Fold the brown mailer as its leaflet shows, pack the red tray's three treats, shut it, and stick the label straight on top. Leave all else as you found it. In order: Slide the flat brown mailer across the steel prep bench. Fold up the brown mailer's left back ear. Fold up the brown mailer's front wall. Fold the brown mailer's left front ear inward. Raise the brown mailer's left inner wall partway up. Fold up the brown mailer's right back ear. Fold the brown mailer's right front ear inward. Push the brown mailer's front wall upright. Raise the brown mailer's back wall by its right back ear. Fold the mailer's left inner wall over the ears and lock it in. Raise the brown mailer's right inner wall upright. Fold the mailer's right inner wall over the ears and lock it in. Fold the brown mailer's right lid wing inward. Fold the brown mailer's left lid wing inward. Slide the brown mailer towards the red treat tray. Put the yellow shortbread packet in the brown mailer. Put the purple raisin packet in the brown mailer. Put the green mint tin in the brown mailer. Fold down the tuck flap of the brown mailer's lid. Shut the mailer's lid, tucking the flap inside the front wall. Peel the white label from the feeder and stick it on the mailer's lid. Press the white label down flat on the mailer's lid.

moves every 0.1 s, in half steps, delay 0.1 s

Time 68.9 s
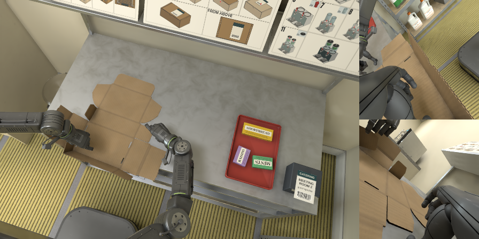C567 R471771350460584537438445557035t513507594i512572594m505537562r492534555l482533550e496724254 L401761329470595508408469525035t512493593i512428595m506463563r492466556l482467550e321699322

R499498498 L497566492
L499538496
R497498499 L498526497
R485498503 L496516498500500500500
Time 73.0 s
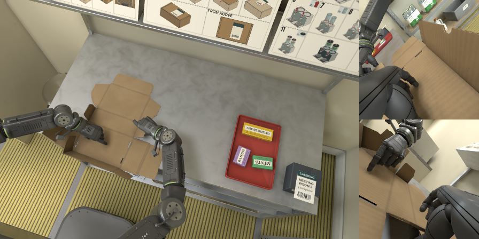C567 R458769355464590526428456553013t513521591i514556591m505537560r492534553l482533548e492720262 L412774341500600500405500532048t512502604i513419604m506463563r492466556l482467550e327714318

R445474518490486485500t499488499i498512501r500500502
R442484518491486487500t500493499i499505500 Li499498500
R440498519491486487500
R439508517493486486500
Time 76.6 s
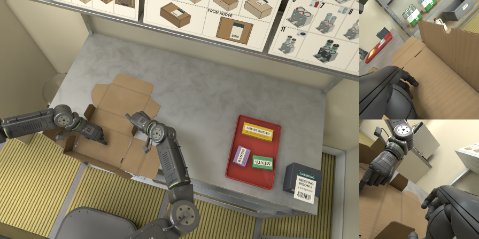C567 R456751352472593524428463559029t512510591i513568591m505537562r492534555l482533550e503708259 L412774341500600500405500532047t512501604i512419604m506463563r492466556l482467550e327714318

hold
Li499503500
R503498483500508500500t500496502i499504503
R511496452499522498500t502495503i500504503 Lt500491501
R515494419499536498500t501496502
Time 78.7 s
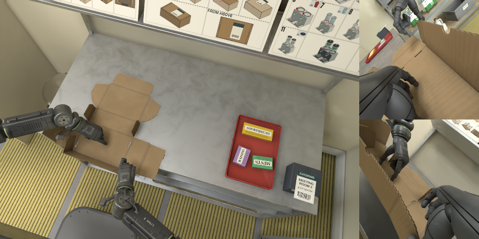C567 R448764307497594534491466594035t513507593i513571594m505537562r492534555l482533550e509717222 L412774341500600500405500532045t512498604i513419605m506463563r492466556l482467550e327714318

R508484562500468500500
R502486564500464500500t501500500
R492488563500458500500
R480492560501454502500 Li499503500
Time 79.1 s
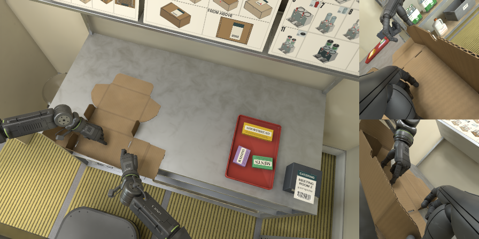C567 R449762317491594533475466591036t513506593i513571594m505537562r492534555l482533550e510714229 L412774341500600500405500532044t512498604i512420605m506463563r492466556l482467550e327714318

R467492554501452502500t500501500
R457492547501452502500
R447492536500452500500
R443490522500454500500
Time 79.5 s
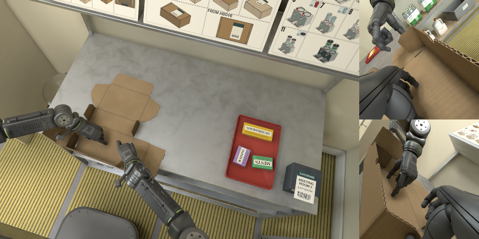C567 R444761326483594529452466581036t514506594i513571594m505537562r492534555l482533550e510708240 L412774341500600500405500532044t512498604i512420605m506463563r492466556l482467550e327713318

R439490510500456500500t499501499e487418594
R437490497500458500500
R441494487500460500500t500501499 Lt500494500
R444498478500460500500t500501500
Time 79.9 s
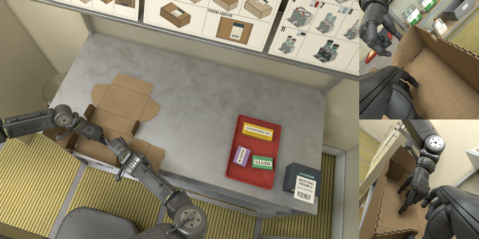C567 R434760328475594524433465565035t513507593i513571594m505537562r492534555l482533550e509697255 L412774341500600500405500532044t512498604i512420605m506463563r492466556l482467550e327714318

R448500473497462499500
R451504468499466498500 Lt500494501i500503500
R452508462497474499500
R457510462t501500500
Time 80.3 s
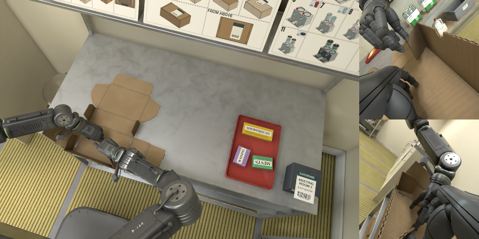C567 R425760324471594519420465549034t513507593i513571594m505537562r492534555l482533550e502681269 L412774341500600500405500532044t512498604i513419605m506463563r492466556l482467550e327714318

R468508471497492499500
hold
R494502495500498500500 Li499503501
hold
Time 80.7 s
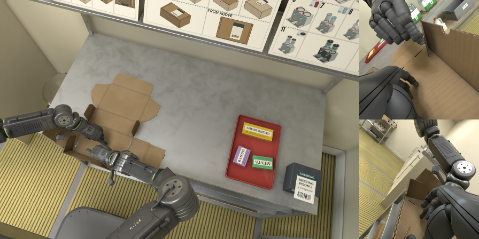C567 R419761319470594516417466544034t513507593i513571594m505537562r492534555l482533550e500682271 L412774341499600500405499532045t512499604i513419604m506463563r492466556l482467550e327713319

Rt502500500 Lt500495501
Rt502499500
Rt502499500
Rt502499500 Lt499496500
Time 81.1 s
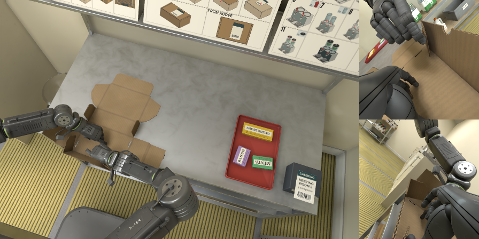C567 R419761319470594516417466543034t514507593i513571594m505537562r492534555l482533550e500682271 L412774341499600500405499532044t512498605i513420605m506463563r492466556l482467550e327713319

Li499502500
hold
Rt502500501
Lt499497500
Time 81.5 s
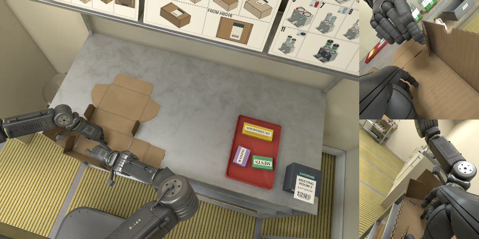C567 R419761319470594516417466543035t515506593i513571594m505537562r492534555l482533550e500682271 L412774341499600500405499532044t512498604i513419605m506463563r492466556l482467550e327713319

hold
R505498504500504500500t501500500
R527490518500512500500
R545484530500522500500
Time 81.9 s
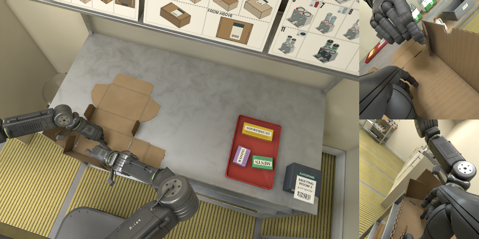C567 R419761319470594516417466544035t516507594i513571594m505537562r492534555l482533550e500682271 L412774341500600500405499532045t512499604i512419604m506463563r492466556l482467550e327714318

R557484531500532500500t500499499
R563488522500540500500
R570492510500546500500
R576496501500550500500t498500500
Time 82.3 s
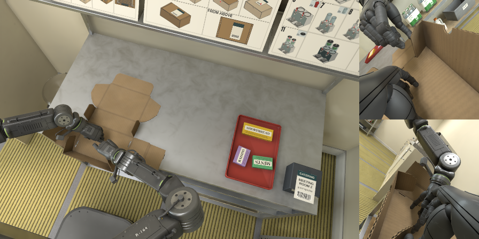C567 R427759324472594520424466556035t516506593i513571594m505537562r492534555l482533550e506689262 L412774341499600500405499532045t512499604i512419604m506463563r492466556l482467550e327714319

R578498493502552499500t497501501 Li500502501
R575494485502554499500t497505498i500497497
R576478473506552501500t498505499i500497500
R571466466508546502500t499501499i500500499
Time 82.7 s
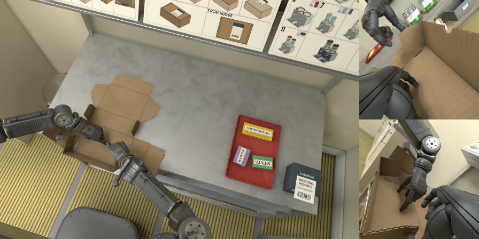C567 R439758323479594526443466575034t514507593i513570593m505537562r492534555l482533550e511704243 L412774341500600500405500532045t512499604i513420605m506463563r492466556l482467550e327714318

R550470473507532503500t500501500i500499500
R524482486t501509499i501491497m500500498r500500498l500500499
Rt501517497i502483495m500500497l500500498 Li500501500
Rt500499499i500501499m500500501r500500501l500500501
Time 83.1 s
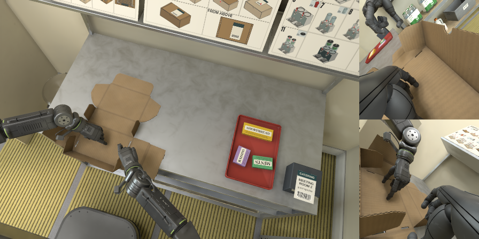C567 R448753319484593533460463584027t513512592i513566592m505537562r492534555l482533550e513706230 L412774341500600500405500532045t512499604i512420605m506463563r492466556l482467550e327714318

Rm500500502l500500501
Rr500500501
hold
hold
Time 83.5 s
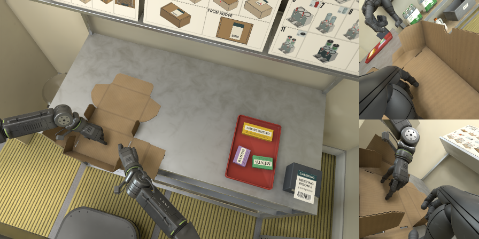C567 R449753319484593534460463584027t513512591i513567591m505537562r492534556l482533550e514705230 L412774341500600500405500532045t512499604i513420605m506463563r492466556l482467550e327714318

R497502499
Li499501500
Lt499496501
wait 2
R455494487500510500500
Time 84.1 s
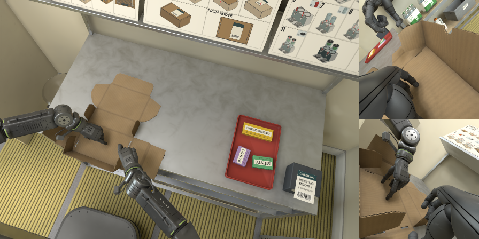C567 R448753319484593534460463584028t513511591i513567591m505537563r492534555l482533550e513706230 L412774341499600500405499532045t512499604i512420605m506463563r492466556l482467550e327714318

R413488472500520500500 Lt500497500
R381486460502526499500 Li499500500
R376494456502528499500e434604542 Lt499497500
R396522457500522500500e434596531
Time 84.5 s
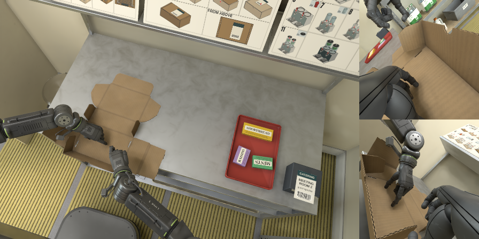C567 R438752315487593534467463587028t513511591i513567591m505537563r492534555l482533550e510714233 L412774341499600500405499532045t512499604i512420604m506463563r492466556l482467550e327714318

R421552466e441578513
R457570490494504499500 Li500500501
R485566517493500497500
R503540537493500497500 Lt500498501
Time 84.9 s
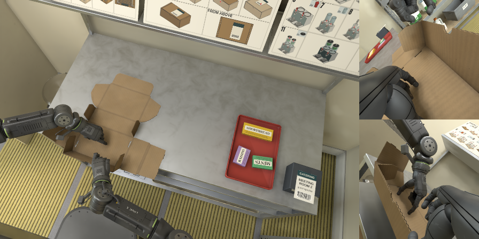C567 R424758310490593535475464590028t513511591i513567591m505537563r492534555l482533550e500728236 L412774341499600500405499532044t512498604i512419605m506463563r492466556l482467550e327713318

R513508547494500499500
R517490549494500499500
R517484546494500499500 Lt499499500i499500499
R509482513497500499500
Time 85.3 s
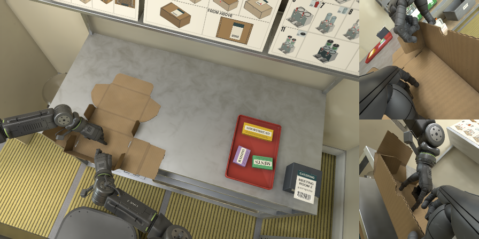C567 R425763316491594532475467591029t513511591i513567591m505537563r492534555l482533550e498728241 L412774341500600500405500532044t512498605i513420605m506463563r492466556l482467550e327713318

R501476480501500502500 Lt499500500
R505454465503494501500
R517434472499486498500
R529424490492476496500 Lt499500500i500499500
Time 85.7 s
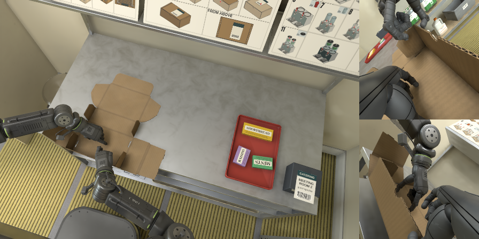C567 R426758316491595531474468591029t513511591i513567591m505537563r492534555l482533550e500726241 L412774341499600500405499532045t512499604i513420604m506463563r492466556l482467550e327713318

R535428505487470495500 Li500499500
R527450511488474496500e537426516
R515472507
R505488504 Lt498501500
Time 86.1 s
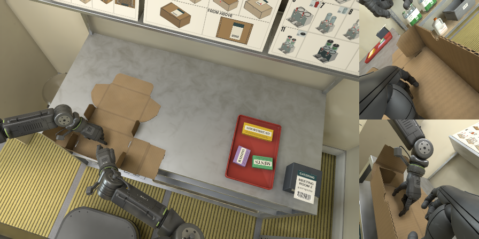C567 R431747315490596525461473588029t513511591i513567591m505537563r492534555l482533550e507714242 L412774341499600500405499532045t512499604i513420605m506463563r492466556l482467550e327713318

hold
hold
hold
L497506499i499498500
L497496499501500502500t500501498i500501497
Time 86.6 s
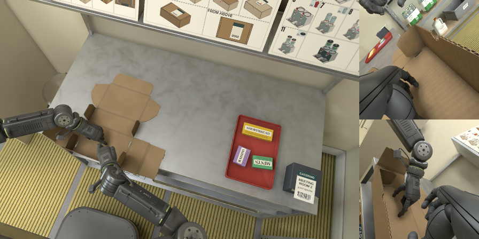C567 R431746315489597523458474587029t513511591i513567591m505537563r492534555l482533550e508711243 L412774341499600500405499532045t512499604i513420605m506463563r492466556l482467550e327713318

L498486497502500506500t500498494i500504494
L498474494505498514500t500498494i500505494
L500464486507494524500t500498494i500504494e512456521
L500460483510492532500t500497494i500504496
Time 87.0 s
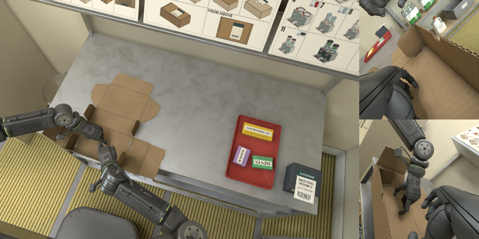C567 R432746316489597523459474587029t513511591i513567591m505537563r492534555l482533550e508711243 L412773341496600501405496531040t512497600i513424599m506463563r492466556l482467550e327712319

L500460483512492538500t501490499i501510499m500500499r500500499l501500499
L501460484512492538500t500498498i500501498m499500500r500500499l501500500
R499500498 L499472488509494528500t500495500i500505499m500500499l500500499
Lt501490498i501510497m500500497r500500498l500500498
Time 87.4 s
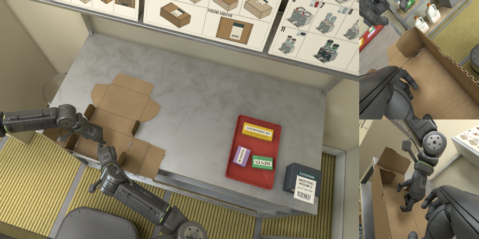C567 R431746316489597523459474587029t513511591i513567591m505537563r492534555l482533550e508711242 L412767338477597506407476527030t513490596i513431596m505463562r492466555l482467550e331704323

L498492497502498506500t500502500i500499500m501500500r500500501l500500501
Lt500506498i500493499m500500501r500500501l500500501
L499498498i499491500
hold
